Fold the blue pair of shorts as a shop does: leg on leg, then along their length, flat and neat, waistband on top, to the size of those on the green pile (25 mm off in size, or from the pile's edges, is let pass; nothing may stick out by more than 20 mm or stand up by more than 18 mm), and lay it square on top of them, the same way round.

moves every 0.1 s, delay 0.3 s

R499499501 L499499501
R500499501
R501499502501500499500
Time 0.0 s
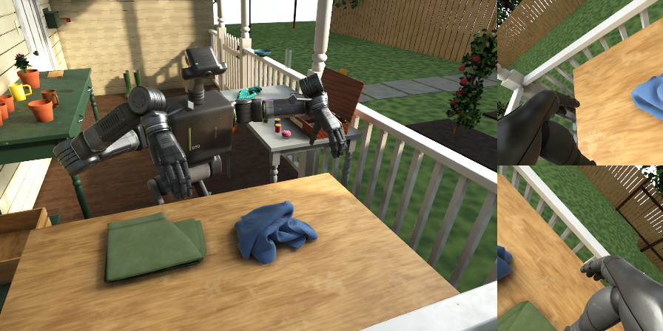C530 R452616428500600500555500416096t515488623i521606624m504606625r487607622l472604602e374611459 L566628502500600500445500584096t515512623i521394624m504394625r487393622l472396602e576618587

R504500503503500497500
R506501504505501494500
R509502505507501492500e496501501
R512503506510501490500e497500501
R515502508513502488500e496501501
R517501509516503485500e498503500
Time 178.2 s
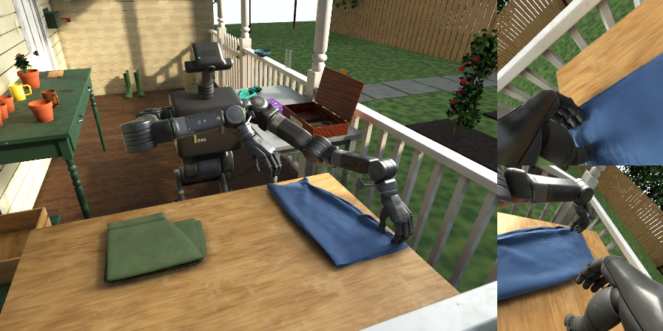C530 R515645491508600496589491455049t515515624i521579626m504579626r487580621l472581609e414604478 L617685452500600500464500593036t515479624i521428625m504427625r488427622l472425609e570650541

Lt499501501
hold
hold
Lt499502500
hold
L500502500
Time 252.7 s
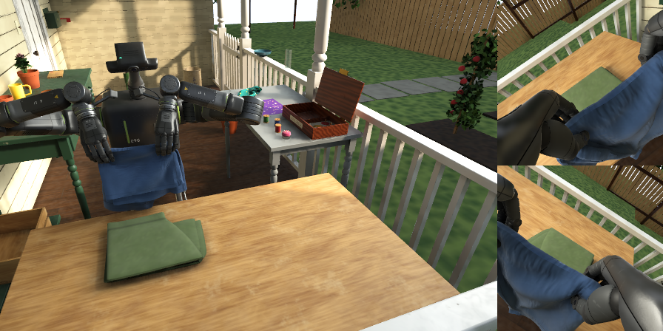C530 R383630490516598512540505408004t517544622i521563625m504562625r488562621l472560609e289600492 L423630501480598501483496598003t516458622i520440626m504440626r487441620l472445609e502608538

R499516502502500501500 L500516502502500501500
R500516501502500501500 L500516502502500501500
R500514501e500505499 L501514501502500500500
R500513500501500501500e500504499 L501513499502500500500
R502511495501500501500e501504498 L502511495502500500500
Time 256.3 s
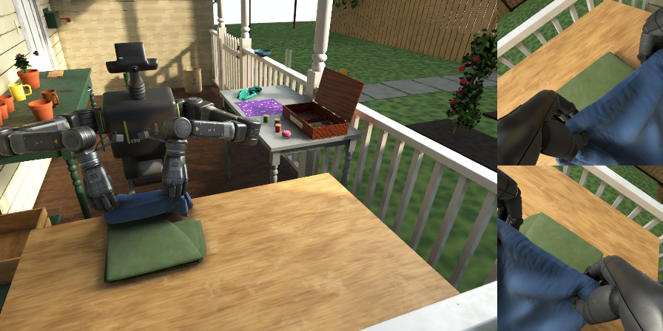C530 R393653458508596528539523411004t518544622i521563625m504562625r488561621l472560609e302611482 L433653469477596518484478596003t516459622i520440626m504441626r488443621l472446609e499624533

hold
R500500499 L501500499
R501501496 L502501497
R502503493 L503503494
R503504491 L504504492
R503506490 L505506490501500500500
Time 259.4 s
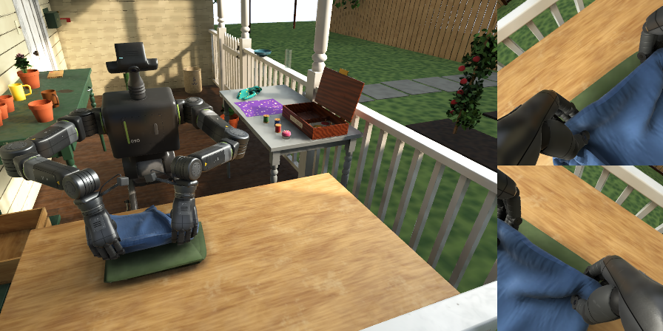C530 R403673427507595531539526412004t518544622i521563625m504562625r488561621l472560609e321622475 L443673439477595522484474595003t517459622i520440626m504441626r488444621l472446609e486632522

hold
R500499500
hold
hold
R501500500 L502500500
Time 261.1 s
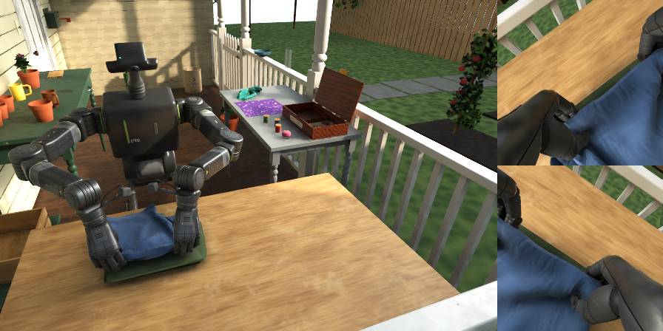C530 R405677422508595531539525411005t518543622i521564625m504562625r488561621l472560609e327625474 L445677433477595521484475595004t517459623i520439626m504441626r488443621l472444609e481634520

R500498502495500498500i500503500m500505501l500503500 L499498501495500499500t497508501i500497500m500496500l501496500
R500497502495500498500t498487501i500505500m500510501r500510501l500506500 L499497502495500499500t497513501i500491500m500492501r500492500l501492500
R500497502495500497500i500502500m500506500r500503500l500503500 L499497502494500499500t498508501i500497500m500498501r500497500l500497500
R501497501495500497500t499489500i500505500m500509500r500504500l500505500 L499497501494500499500t499512500i500494500m500494500r500494500l500493500e507499505
R501497501494500497500t499493500i500503500m500503500r500501500 L499497500494500499500t499506500i500499500m500498500r500498500l500497500
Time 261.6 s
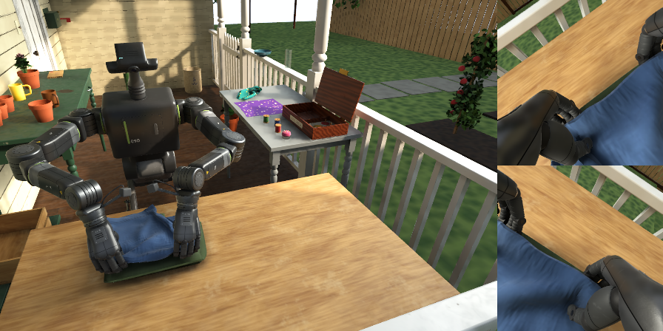C530 R406677420510597523539517410026t515525624i521567625m504567625r488568621l472569609e324624474 L445677432478597514483482597023t515472624i521434625m504434625r487434621l472433609e484635521

R500497500494500498500t500492499i500505500m500503500r500504500l500505500 L500495499494500499500t500509499i500495500m500494500r500494500l500494500
R500497500494500498500i500504500m500501500r500504500l500505500 L500496499494500499500t500505499i500498500m500497500r500497500l500497500
R501496499494500497500t500494499i500505500m500502500r500505500l500505500 L500496499494500499500t501507499i500495500m500494500r500494500l500494500
R501496499494500497500t500495500i500505500m500503500r500505500l500505500 L501497499493500499500t501500500l500496500
R501496500494500497500i500504500m500504500 L501496500493500499500t501499501i500495500m500495500r500495500l500495500
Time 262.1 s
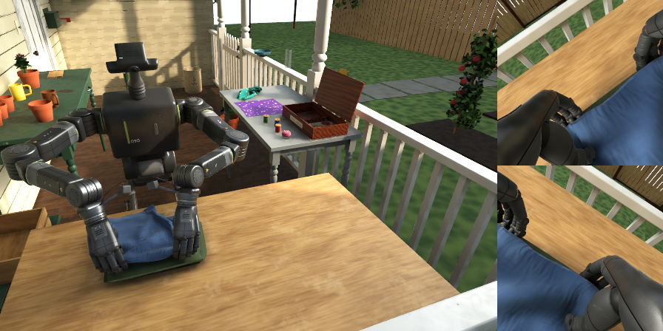C530 R406676420514598514540507409045t514514624i521573625m504575625r488574622l472576609e320624475 L445676431480598504483493598043t514485624i521427625m504427626r487427622l472425610e488635524

R501495500494500497500t501496500i500504500m500504500r500504500l500504500 L500496500493500499500i500496500r500496500
R500495500494500497500i500504500m500504500r500503500l500503500 L500495500493500498500t501501500i500495500m500496500r500495500l500496500
R500495499494500497500t501497500i500504500m500504500r500504500l501504500 L500496499493500498500t500501500i500497500m500498500r500498500
R501496500493500497500t500497500i500504500m500504500r500504500l501504500 L500495499493500499500t500504500i500495500m500495500r500496500l500496500
R501495500493500497500t500499501i500503500m500504500r500504500 L501496500493500499500t500502500i500498500m500498500r500498500l500498500
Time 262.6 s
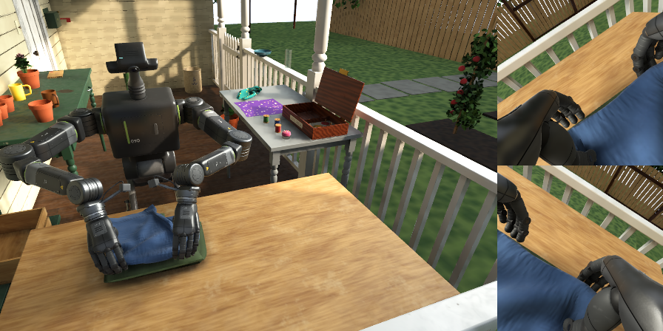C530 R407675418519598503540495408057t515508624i521580625m504580625r487581622l472583609e316625476 L446675429482598492483505598051t515487625i521421625m504421626r487420622l472418610e491636526

R500495500493500497500i500504500m500504500r500504500l500503500 L501495500493500499500t500505500i500495500m500495500r500495500l501498500
R500495500493500497500l500502500 L500495500493500499500t500502500i500498500m500498500r500498500l500498500
R501495500493500497500t500499500i500504500m500504500r500504500l500503499e496501501 L499494500492500499500t500506500i500495500m500494500r500494500l501497500
R501495500494500497500e496501501 L500495501492500498500t500504500m500496500r500496500l500496499
R500496500496500498500m500502500e497501501 L501496501
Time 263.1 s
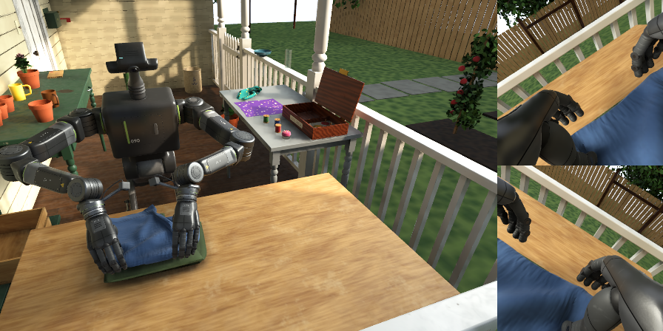C530 R407673417524597491539482410065t515506624i521586625m504586625r487587622l473589609e313626477 L446673428484597480483517597061t515491624i521415625m504415626r487415622l472413610e493638529

hold
R500498501
hold
hold
hold
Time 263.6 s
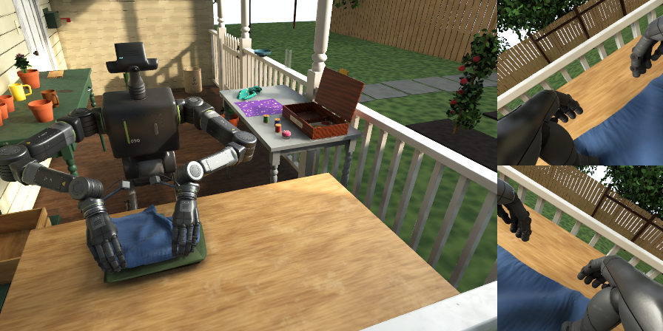C530 R408671417527595485539474411069t515505624i521589625m504589625r487590622l473589609e312627477 L446671428486595472484526595069t515495624i521411625m504411626r487410622l472409608e494639530

hold
hold
R501499502
hold
R501499501
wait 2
R499497501499499500500 L501498501
R498495501498499500500 L502496502499501499500
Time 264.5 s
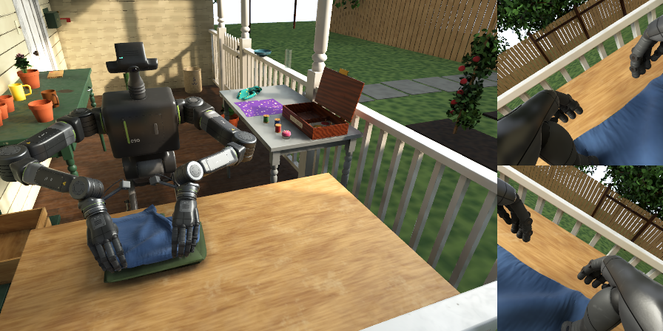C530 R408671417527595485539474411069t515505624i521589625m504589625r487590622l473589609e312627477 L446671428486595472484526595069t515495624i521411625m504411626r487410622l472409608e494639530

R497493501497499501500 L504493503498502497500
R497491501497498501500 L504491503498502497500
R497490500496497502500 L505490503498502497500
R496491500496497502500 L505491503498502497500
R497493500 L505492503498502497500
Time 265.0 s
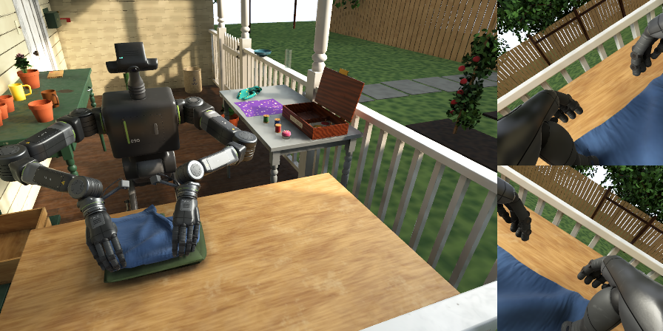C530 R407670417527595483540473412069t515505624i521589625m504589625r487590622l473589609e311626477 L447670428487595471486527595069t515495624i521411625m504411626r487410622l472409608e495639531

R498494500498499501500 L503494502499502498500
hold
hold
hold
Lt505498501i500496500m500499500
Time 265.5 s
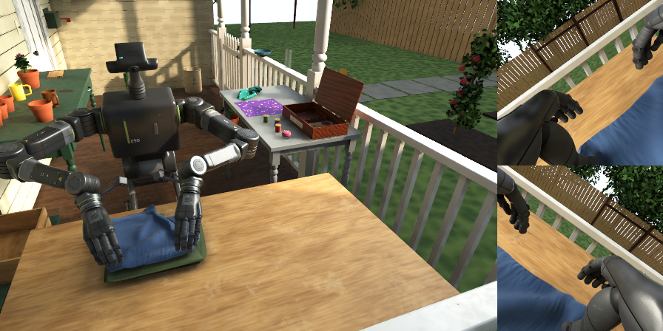C530 R406666416525594479544469416069t515505624i521589625m504589625r487590622l473589609e309624478 L449666429490594469491531595069t515495624i521411625m504411626r487410622l472409608e497637532

Lt531481499i501485497m500490500r500496500l500499500
Lt553455487i503466488m500468498r499485498l498495498
Lt550433468i504456478m500448485r497465491l493482490
Lt518425455i504467480m501455482r496458484l490474483
Lt489441461i502483486m501474484r497467482l490474479
Lt482466477i501494494m500489491r498483488
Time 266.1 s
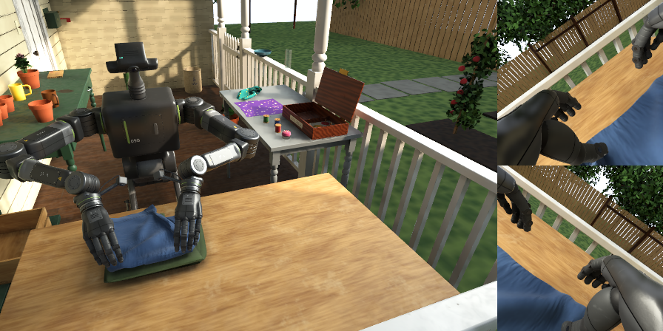C530 R406666416525594478544469416069t515505624i521589625m504589625r487590622l473589609e309624478 L449666429490594469491531595065t558468620i523386619m504389626r487400621l472407608e497637532

Lt488487492i501494494m500492493r499491491
Lt493497499m500494494r499495495
Rt505502501i500504500 Lt496499500r500496496
Rt530518500i501515497m500511501r500504500l499504499 Li500499499m500498497
Rt552543488i503534488m500531498r499516498l497510496 Lm500497497r500499499
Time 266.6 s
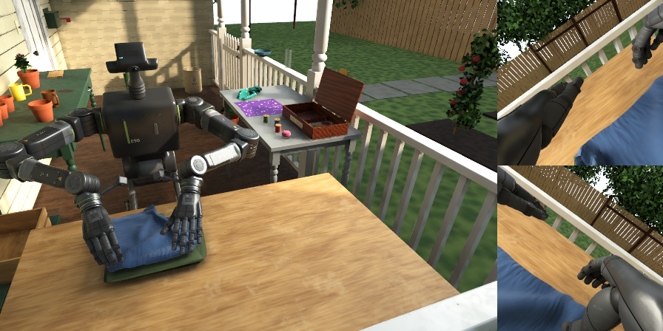C530 R406666416525594479544469416069t515505624i521589625m504589625r487590622l473589609e309624478 L449666429490594469491531595029t558397574i527358599m504348604r483358600l461380589e497637532

Rt550566469i505543478m500547490r497532493l493517492 Lm500497497
Rt520575455i504533480m500545481r496547479l489526482 Lm500498498
Rt491560460m501532480r496536479l490525480 Lm500499498
Rt481535476i501509492r498519485
Rt487514491i501506494m500507492r499507493l497507492 Lm500500499
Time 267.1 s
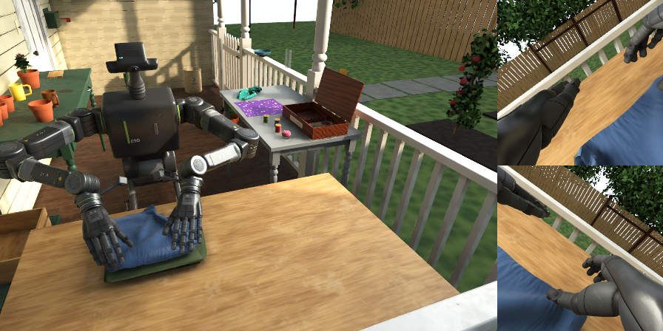C530 R406666416525594479544469416058t573556606i525629610m504629621r485615618l469600605e309624478 L449666429490594469491531595030t555396574i527356597m504346602r483355597l461380589e497637532

Rt493504498m500503496l499504496 Lm500501501
R498499504500499500500i500503496m500500499l499504495 L501499504500500499500
R496499509500498501500i500502498m500499500 L501499509500501499500e505496504
R493499516500496502500 L502499516501502499500
R491498523500494502500i500502498m500504495 L503499523501503498500
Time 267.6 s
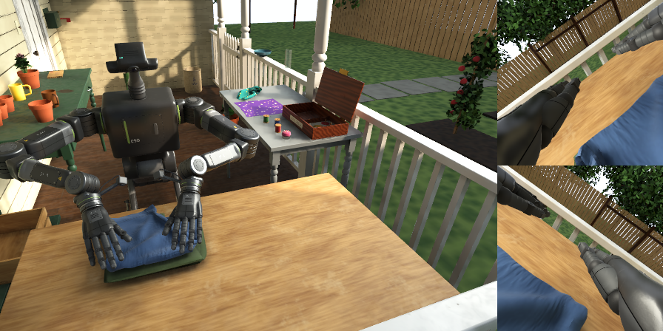C530 R406666416525594479544469416028t557604574i527642599m504651605r482645598l461620589e309624478 L449666429490594469491531595030t555396574i527356597m504346601r483355597l461380589e497637532

R488499528500493503500e481494507 L503500528502504498500
R487499531500492503500 L503500530503505498500
R486499531501492503500 L503500530503505497500
R486500531501492504500i500501498m500499500 L502501530503505497500
R486500530501491504500m500503496 L502502529503505498500
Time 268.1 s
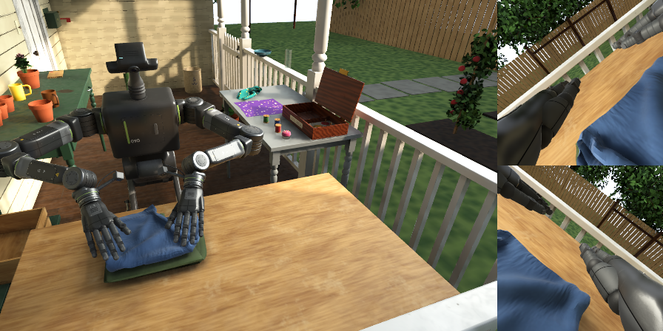C530 R402666426523595481553471420028t556604574i527644596m504650606r482645598l461620589e301623481 L451666439492595471496529596030t555396574i527356597m504347602r483355597l461380589e504635540

R486501530500491503500 L502503529503505498500
R487500530500492503500i500501498 L502502528502505498500
R486501531501492504500i500501498e484494510 L501502528502505497500
R486500530501491504500 L501503527503505497500
R486501529500491503500 L500504527503505498500
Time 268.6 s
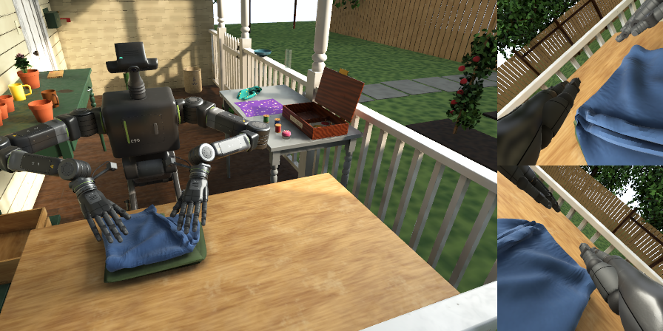C530 R395667440521597484565474428027t556603574i526643598m504649607r482645598l461620589e292622485 L452668452494597475505525597030t555396574i527356597m504347602r483355597l461380588e510635547

R487502529501491503500 L500504526503506498500
R487502529501491503500 L499504525502505498500e508495516
R486503530501490503500 L500505526502505498500
R484505532501489502500 L499507527502505499500
R483508532501489502500 L499509527502505500500
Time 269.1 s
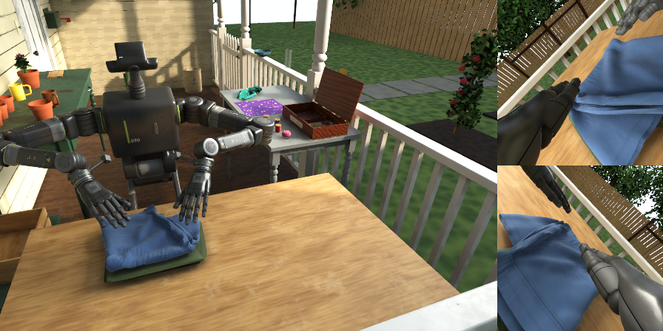C530 R388668457517598488577480440027t556603574i526641600m504650606r482645598l461620588e282620493 L453670468496598480516520597030t555396574i527356597m504347602r483355597l461379588e515633558

R483512531501489502500 L499512526502505500500
R486515528501488501500e485502515 L499514522502505500500
R490517523501488501500 L498516519502505500500l499498497
R493519517501491501500 L498518514501504500500
R496523512 L498520509
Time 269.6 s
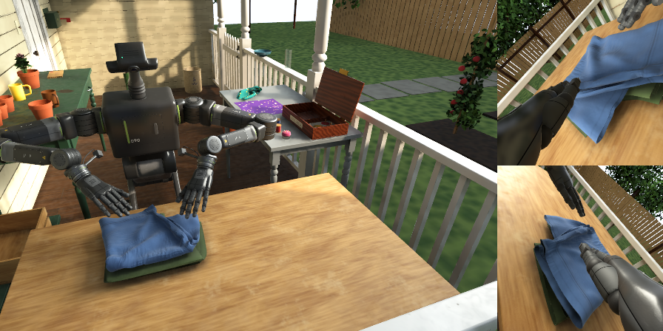C530 R380672474515599492588483456027t556603574i526641600m504650606r482645598l461621588e273622501 L453675481496599483525517595030t555396574i527356597m504347602r483355597l461379588e519634568

R498523508500499500500 L499519506
R500519505m500499500 L499515504
R500512503m500503496 L499510502
R500505502m500504495
Rm500505493
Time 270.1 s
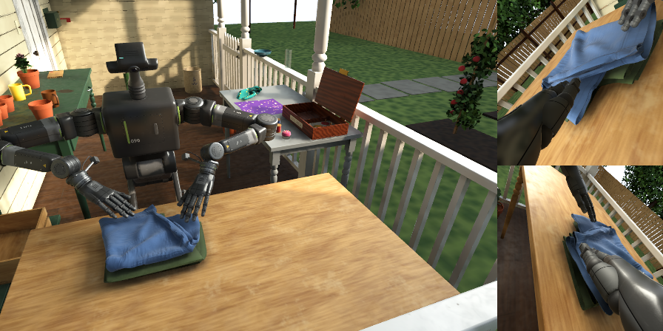C530 R378684481515599495593484466027t556603574i526641600m504650606r482645598l461621588e272626503 L453685486496599485529516594030t555396574i527356597m504347602r483355597l460379588e519638571

Rm500504494
Rm500501498
Rm500501497 L500501501
Rm500501496 L500504501
Rm500506490 L500507501
Rm500504492 L500507501
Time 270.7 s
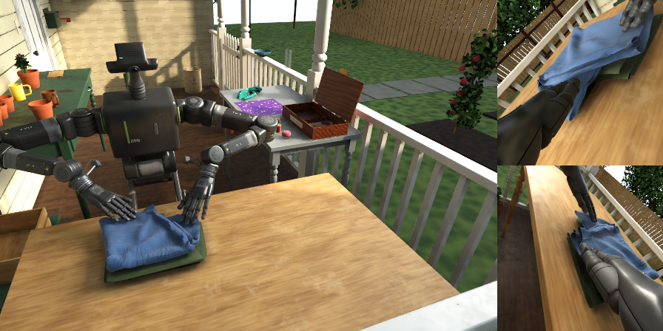C530 R378686481515599494592484466027t556603574i526641600m504651605r482645598l461621588e272626503 L452687486496599485529516594030t555396574i527356597m504347602r483355597l460379588e519638571

Rm500502498 L500506501
Lm500503503
Li500501500m500503504
Rm500498503 Lm500504505
L500503501i500502501m500504506
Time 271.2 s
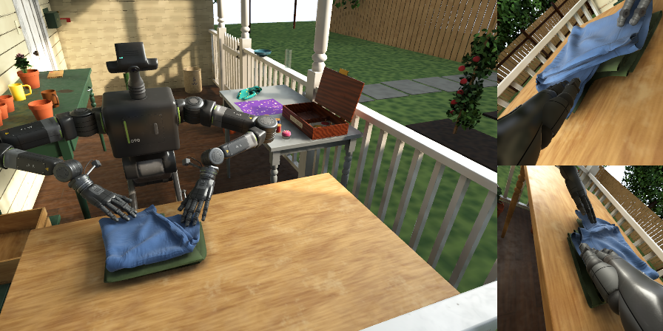C530 R378686481515599494593484466030t556603574i526641600m504655598r482645598l461621588e272626503 L452689486495598483529518594032t555396574i527355596m504344599r482355597l460379588e519640572

Li500502502m500505506
Rl500499500 L500504501m500506507
Lm501505506r500501501
Li500502502m501507507l500498497
Rl499504495 Li500502503m501507508
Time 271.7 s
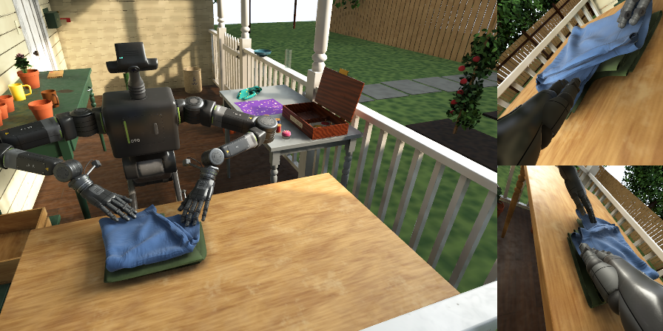C530 R378686481515599494593484466029t556603574i526641600m504653602r482645598l461621588e272626503 L452689486495598482529518594031t555396574i527356596m504344599r482355597l460379588e519640572

Lm501508508
Rl499504495 Lm501508509r500500501
Lm501509509
R500500500 Lm501509509
R500503500 Lm501509510
